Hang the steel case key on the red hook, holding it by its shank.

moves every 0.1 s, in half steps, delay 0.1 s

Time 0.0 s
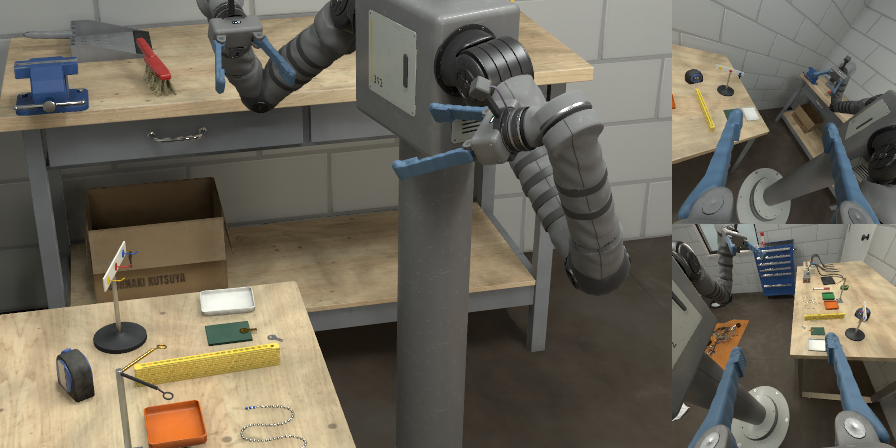C526 R461674753532542415407496463124e454713855 L527662653423531555545466583124e602715648

hold
L492502500499500501500
L480508501495502503500
L453520504488504508500
L424534504480508514500
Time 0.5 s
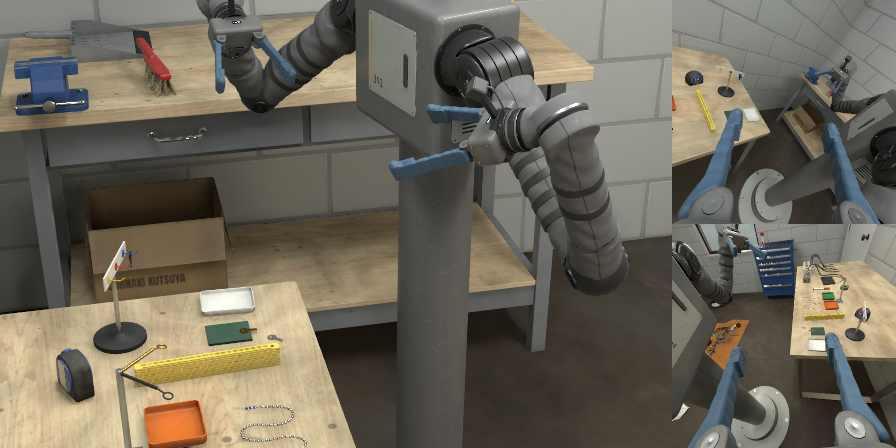C526 R461674753532542415407496463124e454713855 L525663653423532555546468583124e601716648

L396550506470512519500
L376564507460514521460
L369580506447516514460e470496479
L369594506432518507460
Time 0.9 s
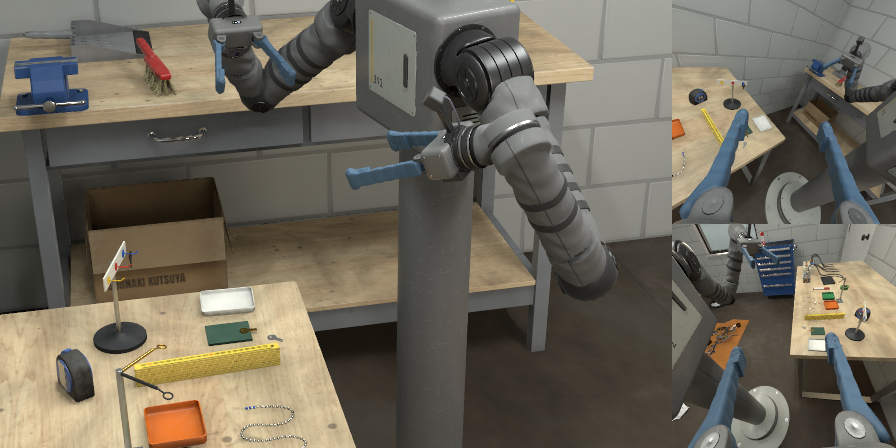C526 R461674752532542415407496463124e454713855 L508672654424534555555488583095e597717648

L380604503419518495460
L395612501411520485460
L416608498414520477460e483388410
L436602497420518472471e471384415
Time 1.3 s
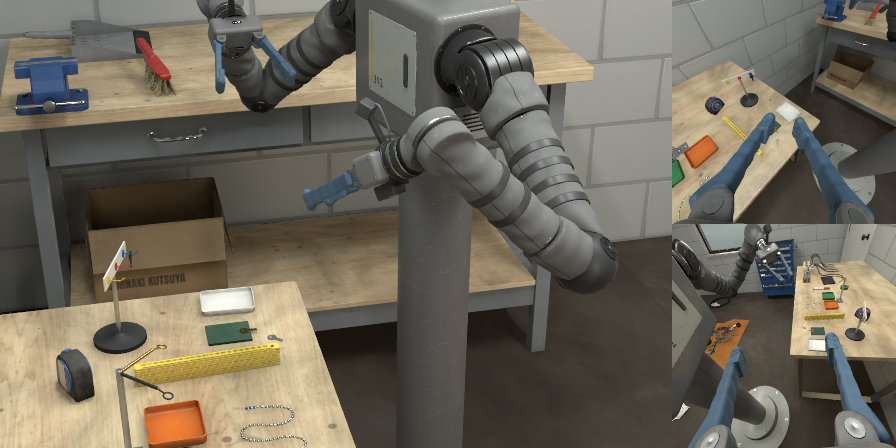C526 R461674753532542415407496462124e454713855 L487690655432559543565523572023e594709638

L452592494429516472500e452396425
L463590491436514470500e437410439
L470590489440514468500e419436452
L474592487444512466500e402464466
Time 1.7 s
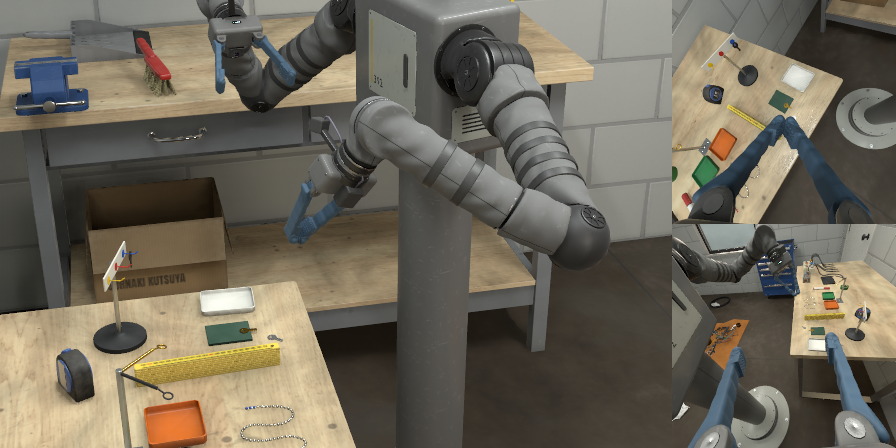C526 R461674752532542415407496462124e454713855 L478706654448583519577536552000e586690624

L477602487449514458500e377486479
L479616487456516447500e358498491
L482622490471518442500e364496497
L485620492490514445500e388486500
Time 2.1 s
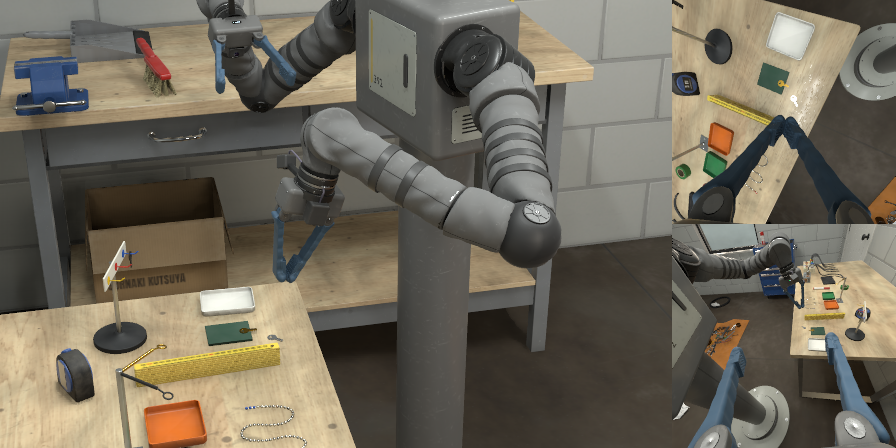C526 R461674752532542415407496462124e454713855 L474724652473596497590527534000e567686620

L490602494504510456500e422484500
L493584493508504470500e451492504
L496562496507502483500
L497546497505500491500
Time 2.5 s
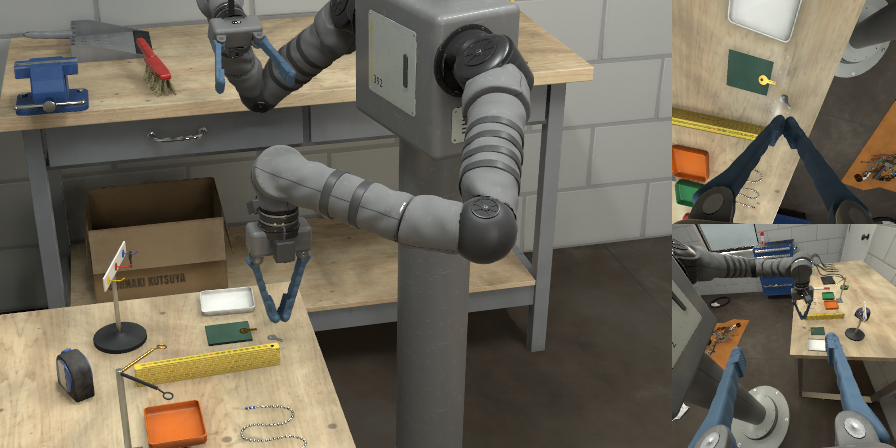C526 R461674753532542415407496463124e454713855 L472742651498600498596503529000e551684620

L496530499
L496520499
hold
hold
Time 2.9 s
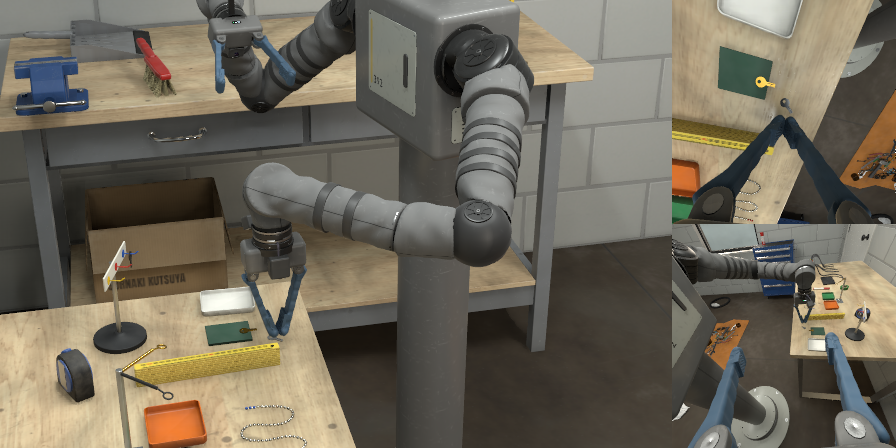C526 R461674753532542415407496463124e454713855 L471747650500600500596500529000e549686621

L500502500
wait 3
L499502507
L494504516
L489508530
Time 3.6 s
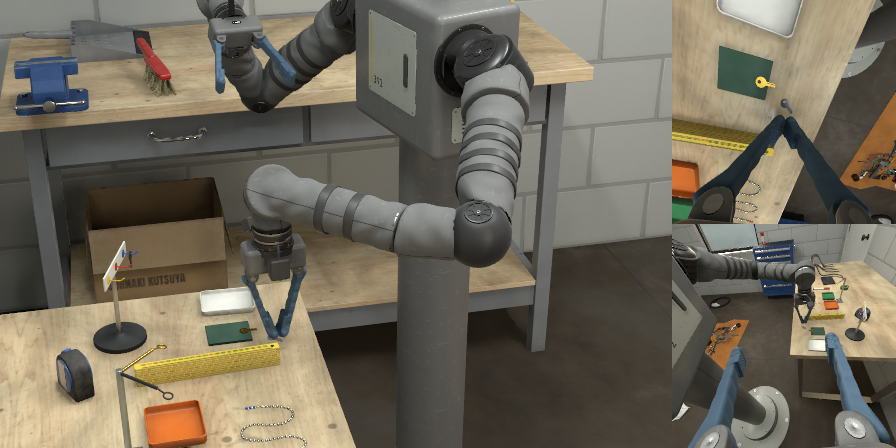C526 R461674753532542415407496463124e454713855 L471747651500600500596500529000e549687621

L484510542e471500506
L482512551
L482514551
L484518542
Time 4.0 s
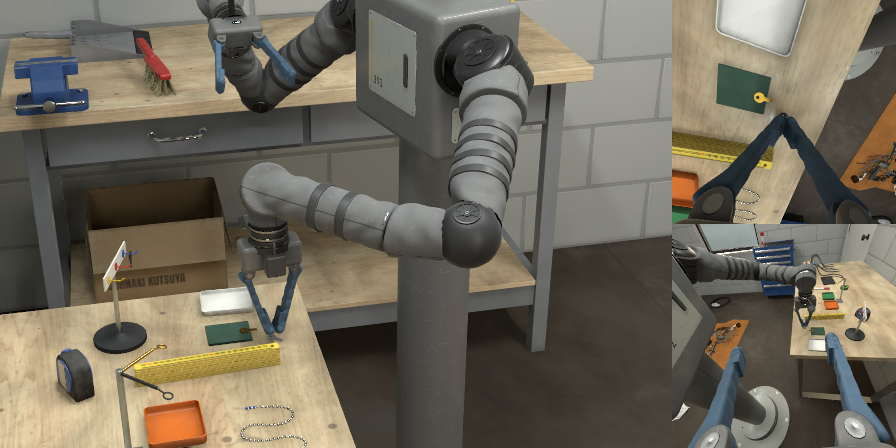C526 R461674753532542415407496463124e454713855 L469749657500600500596500529000e545687622

L489522530e479508508
L494522516e489500503
L498518506e496494499
L500512500
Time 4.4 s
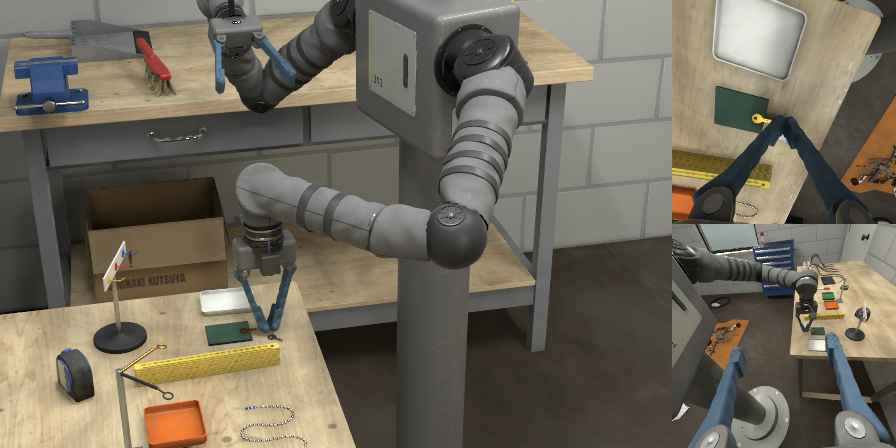C526 R461674753532542415407496463124e454713855 L467752663500600500596500529000e541689624

L501506496
L502506491
L505506486
L506506478
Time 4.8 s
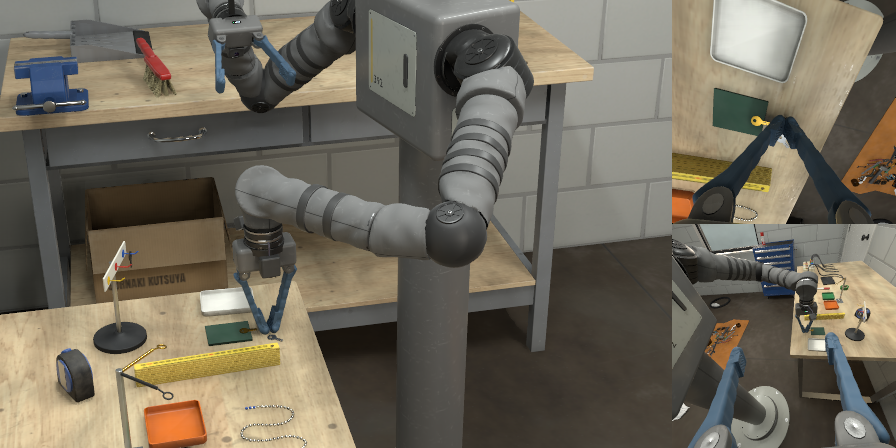C526 R461674753532542415407496463124e454713855 L467753663500600500596500529000e541688624

L508506473500498500500
L507506471500484500500
L506506476500470500500
L504506477499458499500
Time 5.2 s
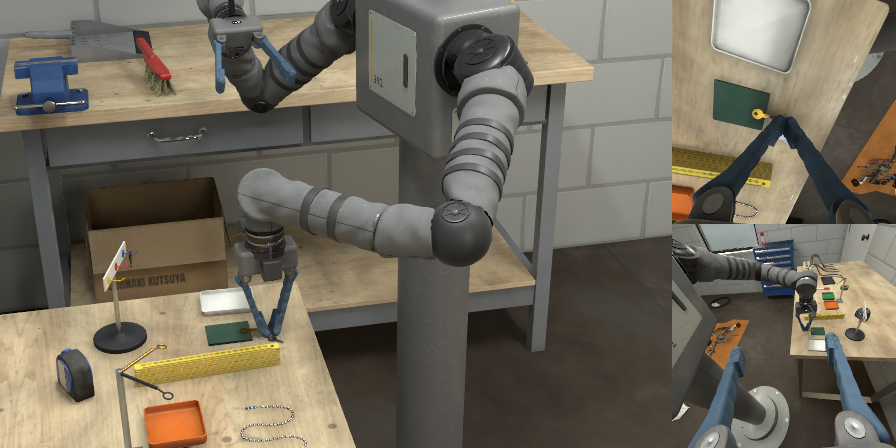C526 R461674753532542415407496462124e454713855 L468753660500600500595500531000e543687623

L503506479499454499500
L503506479500452500500
L504506480500454500500
L506506481500456500500
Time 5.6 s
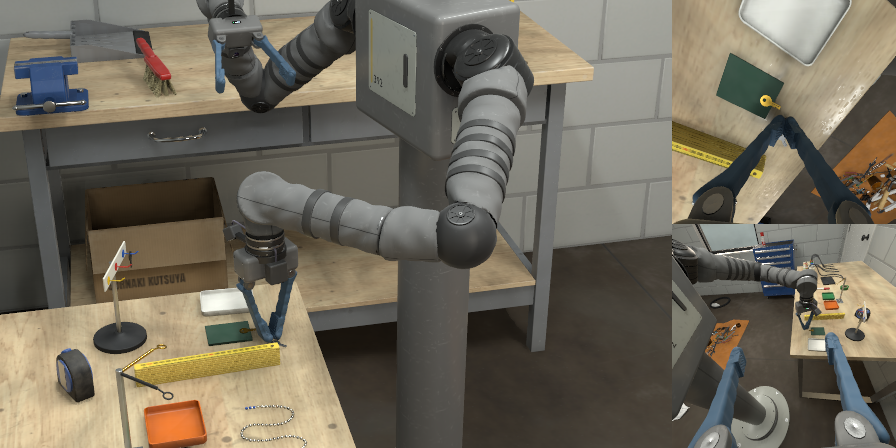C526 R461674753532542415407496463124e454713855 L468753656500600500584500554000e544688623

L506506484499462499500
L506506487499470499500e507498498
L505506488499480499500e504492496
Le501492496
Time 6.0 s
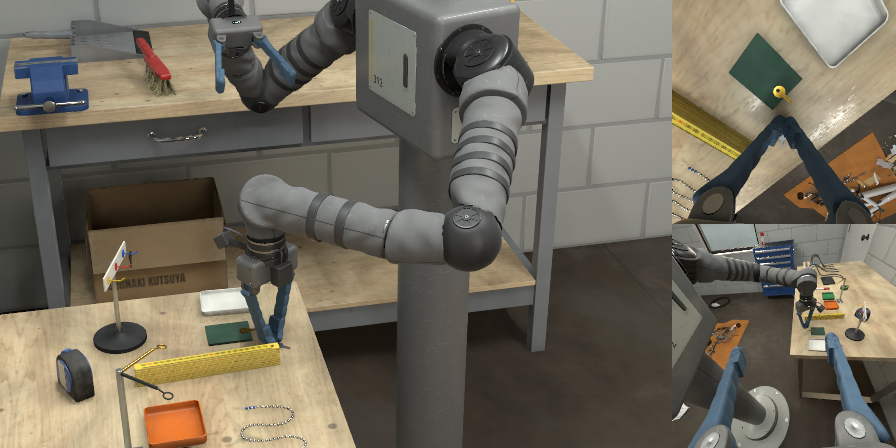C526 R461674753532542415407496463124e454713855 L468753654500600500569500572000e546689623

hold
hold
L503506497
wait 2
L501498499
L501492499500498500500
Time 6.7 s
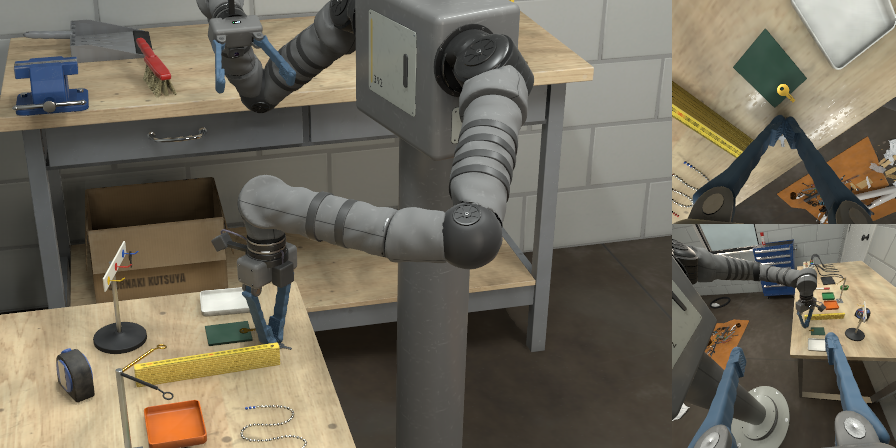C526 R461674753532542415407496463124e454713855 L469753654500600500566500575000e546688622

L503486497500492500500
L507482495500484500500
L516486488500476500500
L526490483500470500500
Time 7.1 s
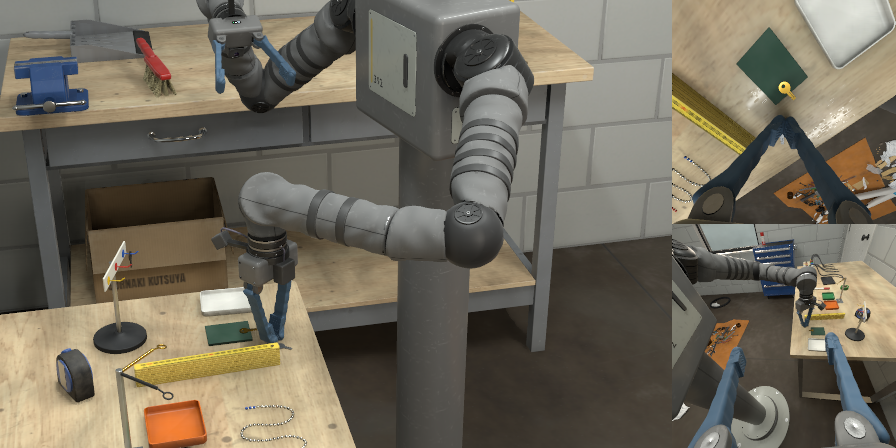C526 R461674753532542415407496462124e454713855 L469751653500600500563500578000e547687622

L531496480500468500500
L533502481500470500500
L526508483500480500500
L520512486
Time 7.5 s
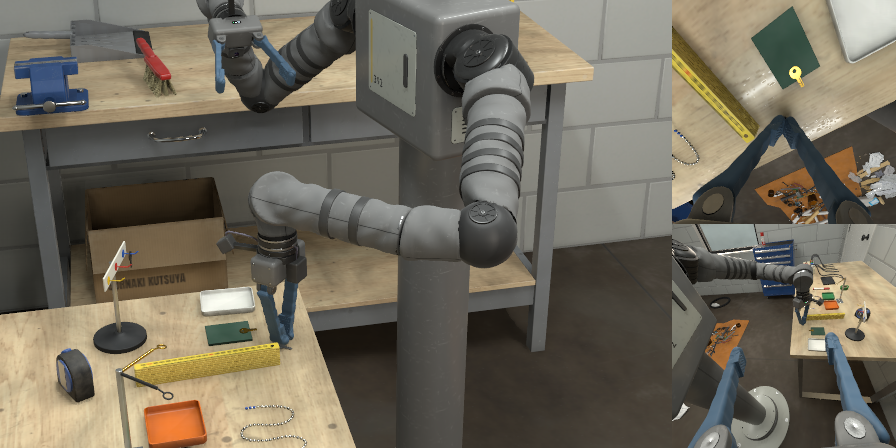C526 R461674753532542415407496463124e454713855 L474750650500600500548500588000e552687621

L512514492
L507512495
L504510498
hold
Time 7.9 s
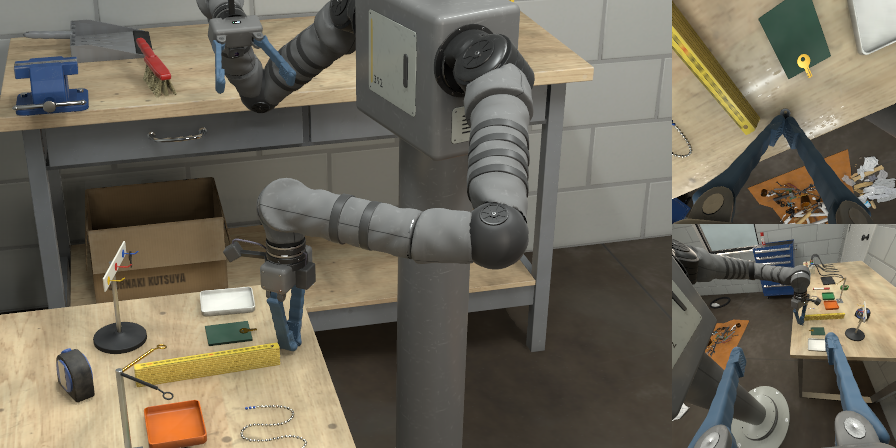C526 R461674753532542415407496463124e454713855 L477752648500600500544500590000e556687620

L501504499
hold
hold
L501504501500492500500
L502506504500484500500
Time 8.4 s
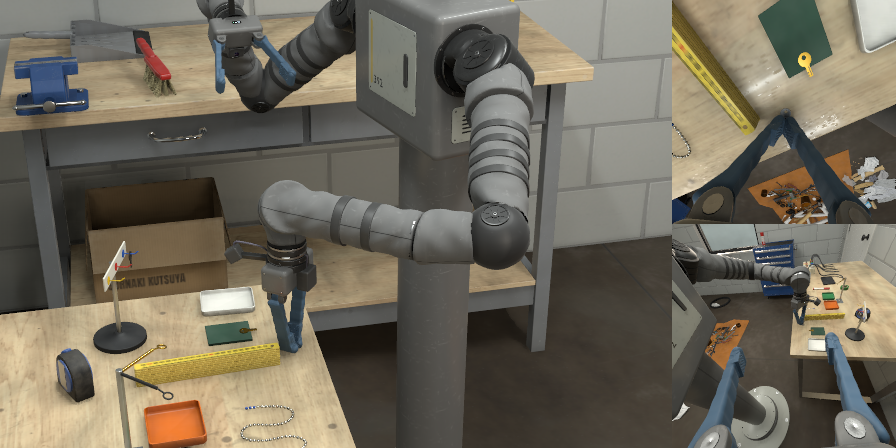C526 R461674753532542415407496463124e454713855 L477753648500600500544500590000e556687620

L505506510500470500500
L505506515501456499500
L505506521501440499500
L504506525501428499500e493516507
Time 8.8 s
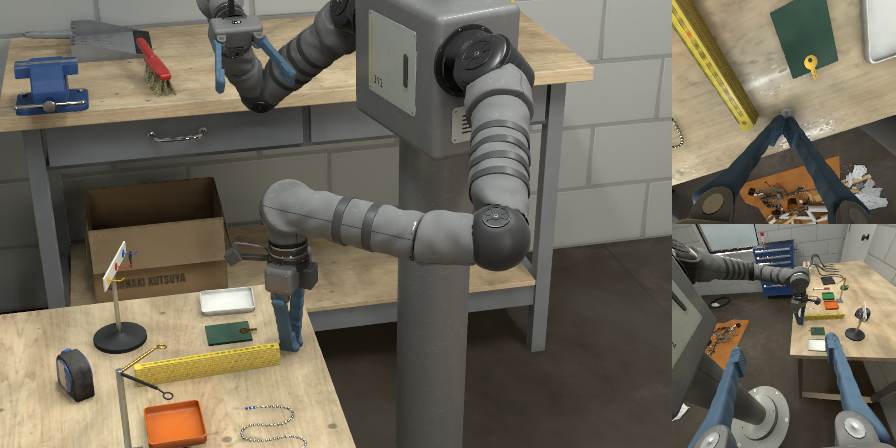C526 R461674753532542415407496463124e454713855 L477753649499600500530500595000e556688621

L503506527501422499500e492514506
L502506528501422499500e489504503
L499508526501428499500e488506505
L496508523501436499500e486504504
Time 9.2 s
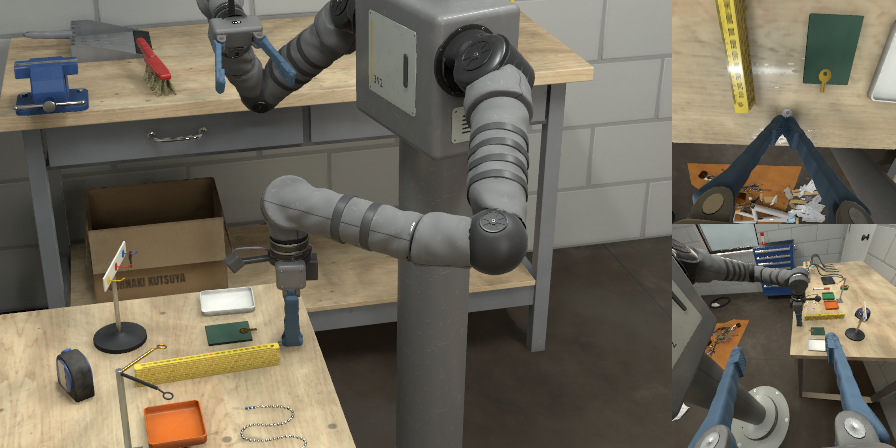C526 R461674753532542415407496463124e454713855 L478753653500600500487500599000e555690622

L495508517501452499500e489504503
L498506514501468499500e492500500
L500500508500484500500
L502494507
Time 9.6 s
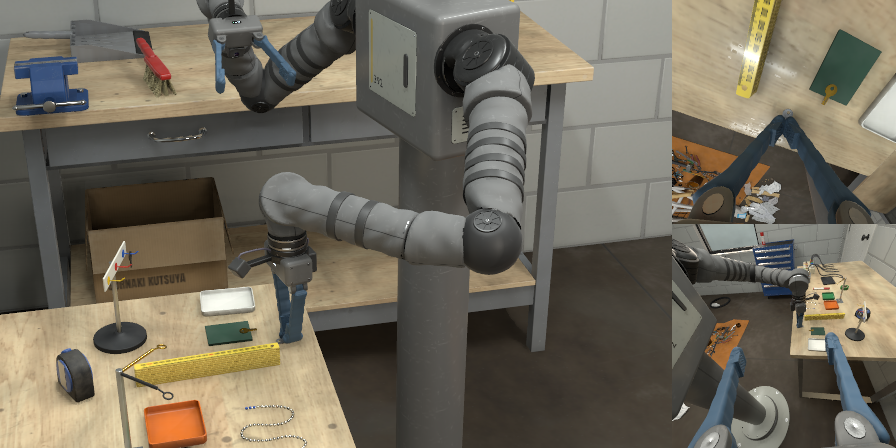C526 R461674753532542415407496463124e454713855 L477753655500600500457500590000e553690622

L503488503500508500500
L504484498500522500500
L508486497500532500500
L510488495501534499500
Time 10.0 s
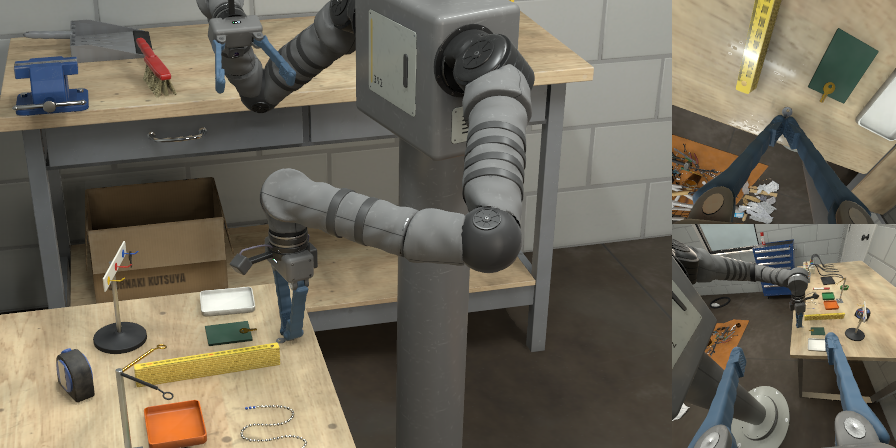C526 R461674753532542415407496463124e454713855 L477751656500600500458500591000e553689621

L508492497501530499500
L505494497500526500500
L504498498500516500500
L503500497500510500500
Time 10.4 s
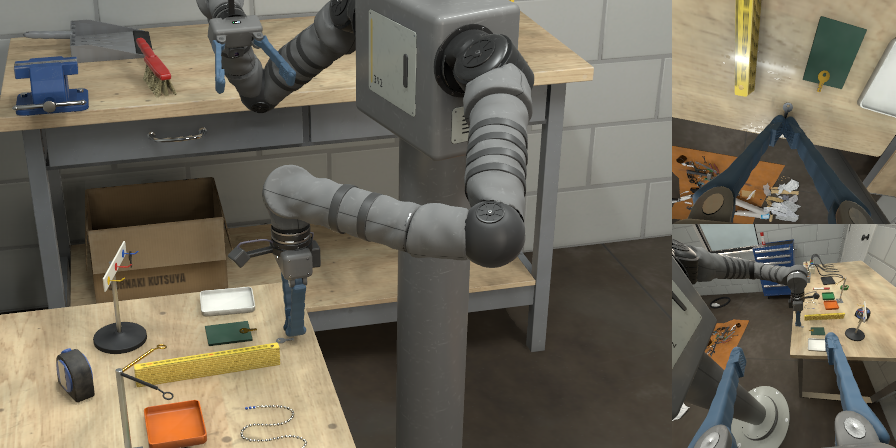C526 R461674753532542415407496463124e454713855 L479750655500600500476500597000e554686620

L501500499
hold
hold
L493502499
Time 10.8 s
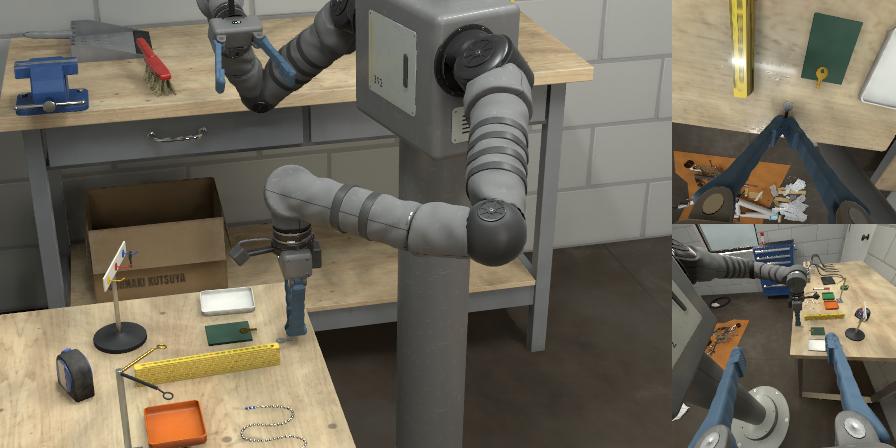C526 R461674753532542415407496463124e454713855 L479750655500600500480500598000e555685620

L483502498500502500500
L470504495500504500500
L460504494500506500500
L453506493
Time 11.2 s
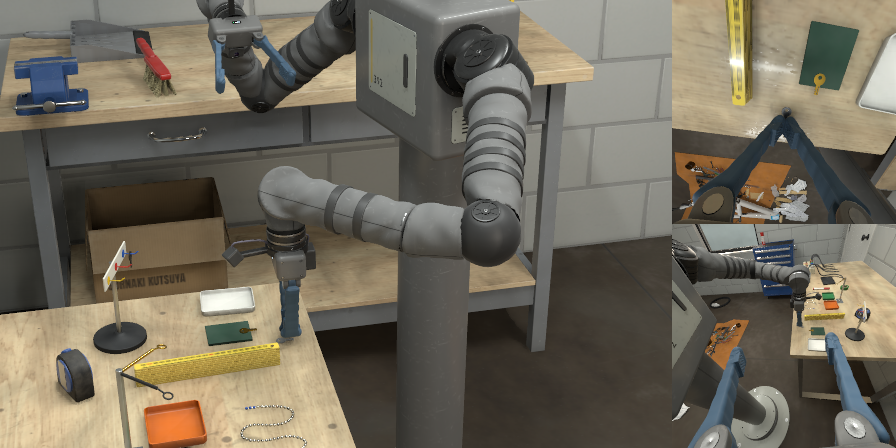C526 R461674753532542415407496463124e454713855 L476750655500600500482500598000e553686620

L450508493499504501500
L459510495
L470514495
L484516497500502500500
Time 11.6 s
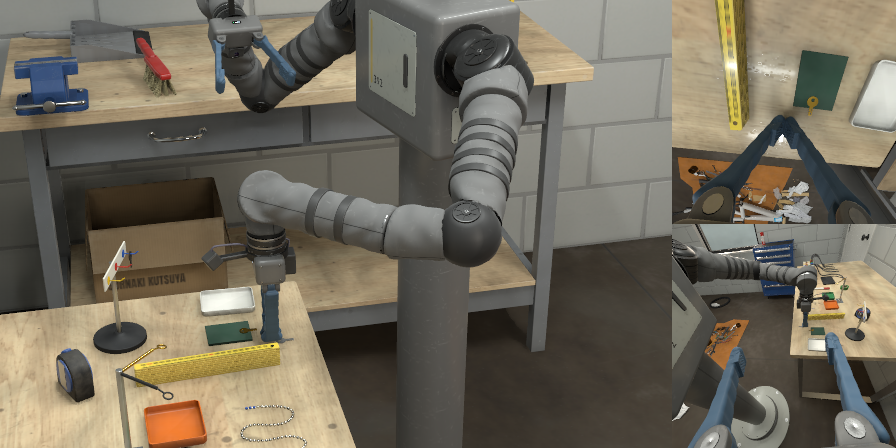C526 R461674753532542415407496463124e454713855 L468751654500600500484500599000e546687622

L493516499
L499510501
L503506500
L507506501
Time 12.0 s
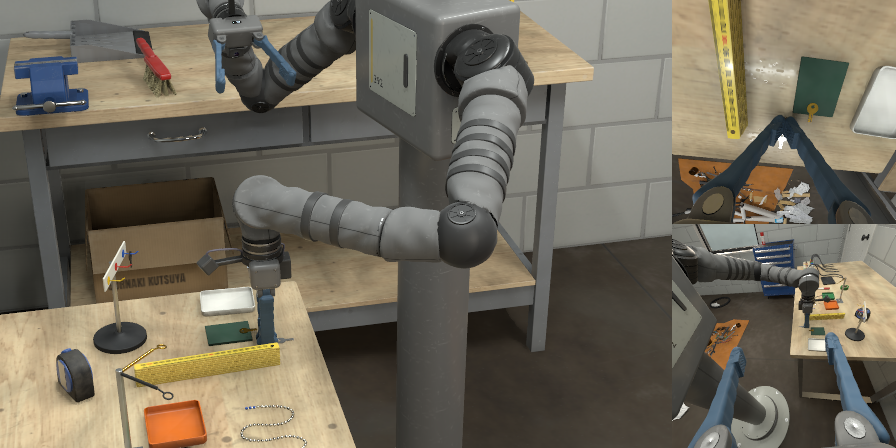C526 R461674753532542415407496463124e454713855 L467753653500600500484500599000e544688622

L511506502
L519506503500498500500
L526506504500496500500
L533506505
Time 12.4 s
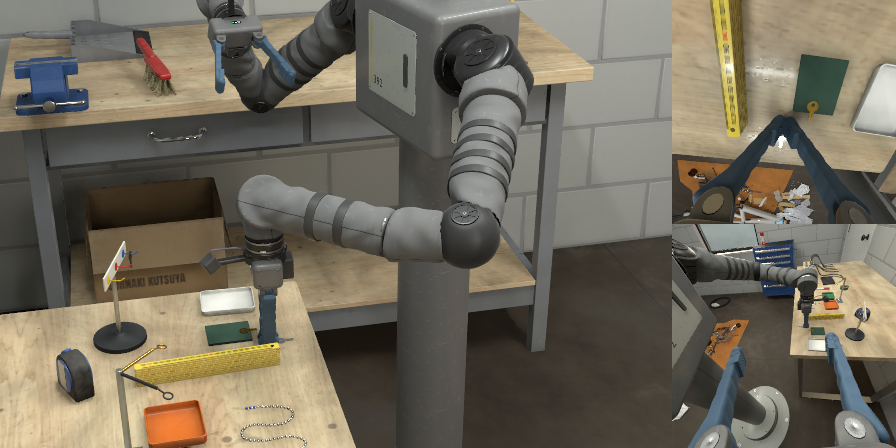C526 R461674753532542415407496463124e454713855 L467753653499600500484500599000e545688622

L534506504501496499500
L534506504501496499500
L534506506500494497500
L534506506500494497500
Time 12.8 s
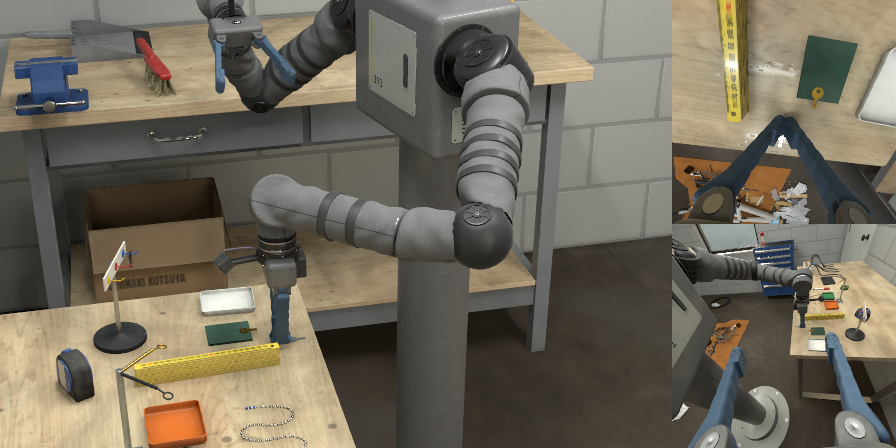C526 R461674753532542415407496463124e454713855 L473753654499600500482500598000e550687621

L534506506
L530506505501496499500
L526506504
L519506503
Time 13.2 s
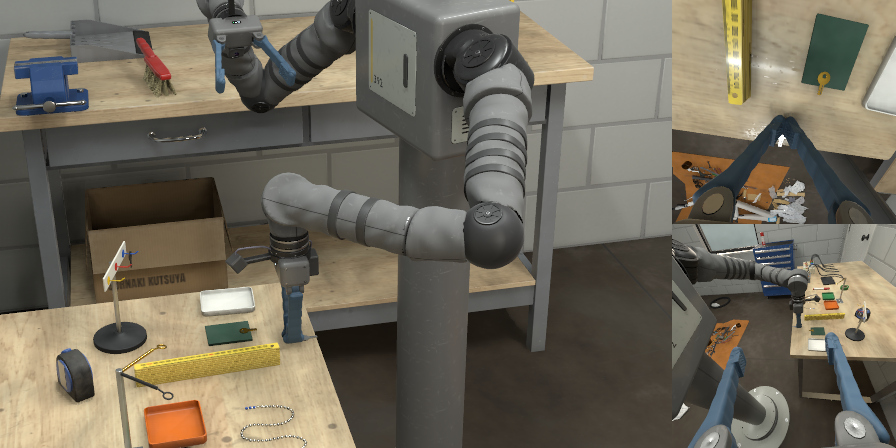C526 R461674753532542415407496463124e454713855 L478753655500600500479500598000e554687620

L513506503
hold
hold
hold
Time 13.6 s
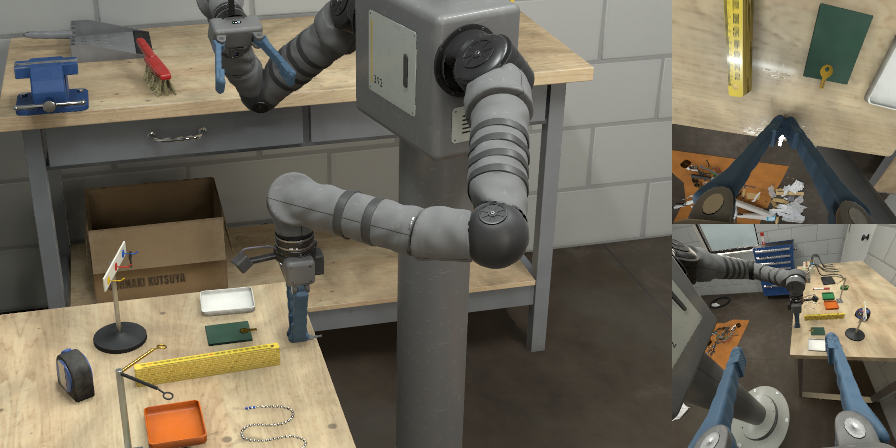C526 R461674753532542415407496463124e454713855 L480753656500600500478500598000e556687620

L503498500
L503488500
L507484501
L516482503499500501516
L532486507
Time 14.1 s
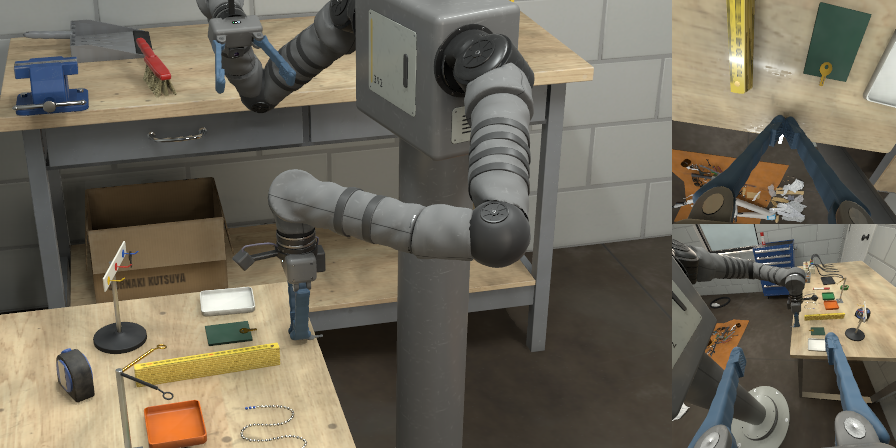C526 R461674753532542415407496463124e454713855 L481751656500600500478500598000e556686620

L543492509500502500500
L550500510
L547506510
L537508509500502500500
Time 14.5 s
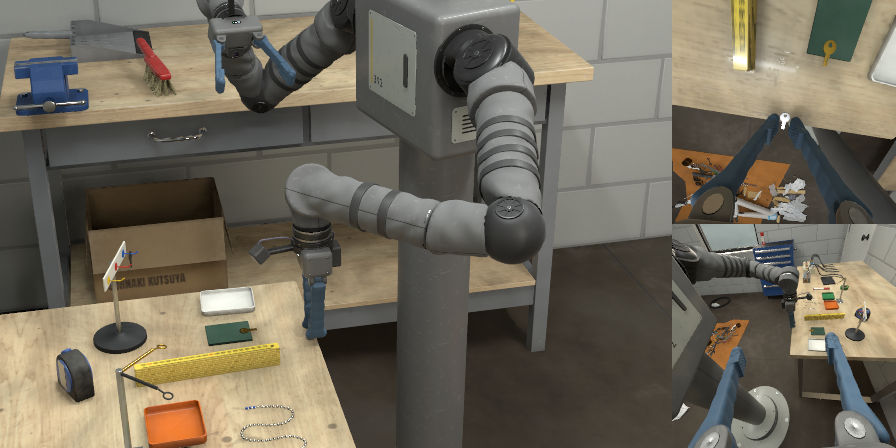C526 R461674753532542415407496463124e454713855 L487750657500600500479500598016e561684619

L524506506
L513504503
hold
hold
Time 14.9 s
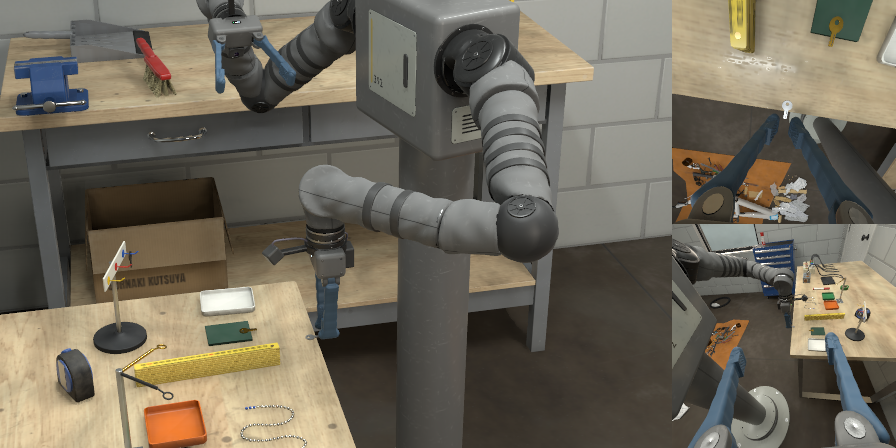C526 R461674753532542415407496463124e454713855 L492751658499600500480500598016e566683618

hold
L499504499501500499500
L499508499
L499512499
L500516500
L500516500
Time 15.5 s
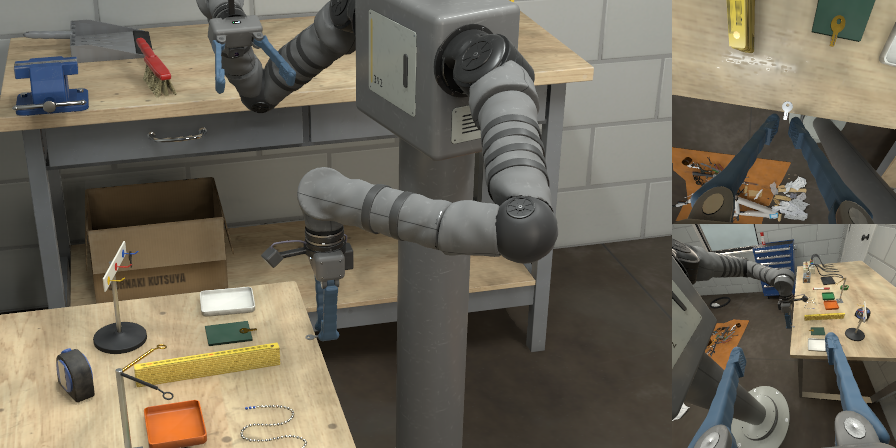C526 R461674753532542415407496463124e454713855 L492752658500600500480500598016e566684619

L500512500
L500506500
hold
hold
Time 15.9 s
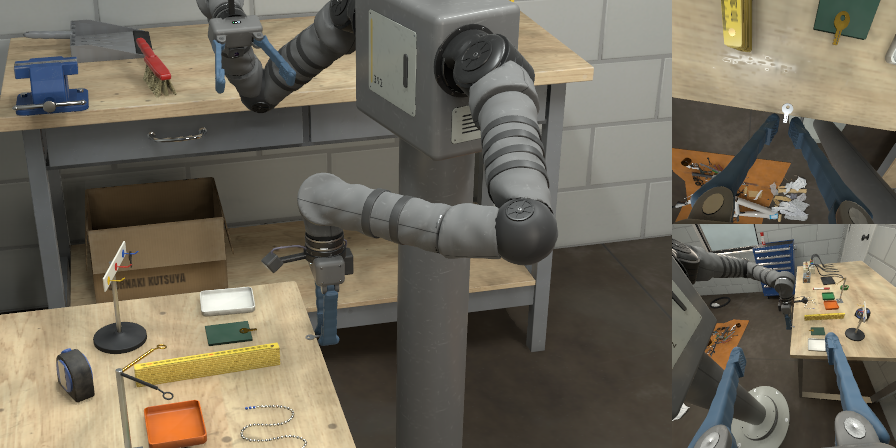C526 R461674753532542415407496463124e454713855 L492754658500600500480500598016e566685619

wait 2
L499500499
hold
L497502500
hold
L499500499500500500484
L499500499
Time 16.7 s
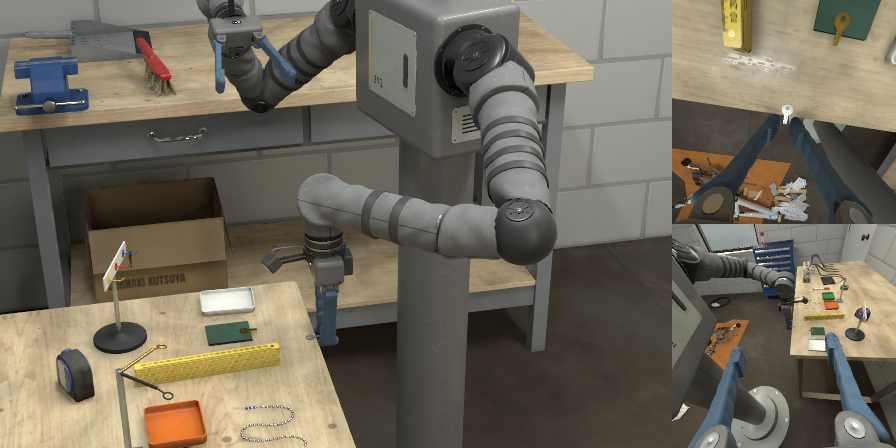C526 R461674753532542415407496463124e454713855 L492755658500600500480500598016e565685619

hold
hold
hold
hold
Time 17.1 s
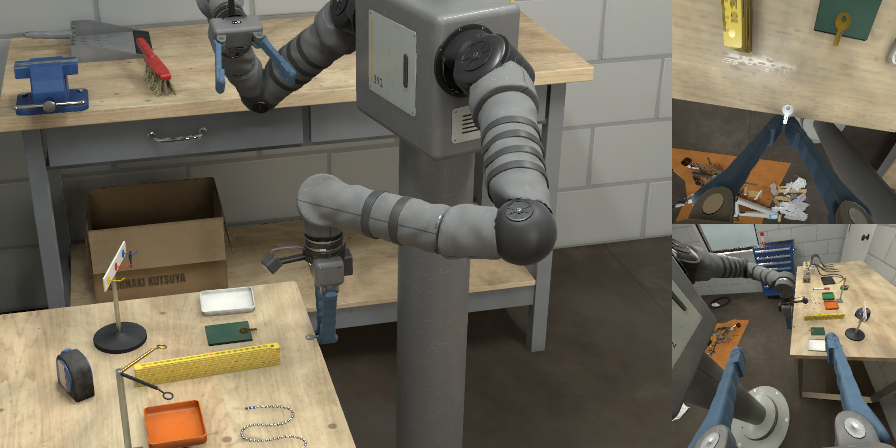C526 R461674753532542415407496463124e454713855 L492755658500600500480500598004e565685619

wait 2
L497496500
L497492500
L491484498
L484478497
L476476494
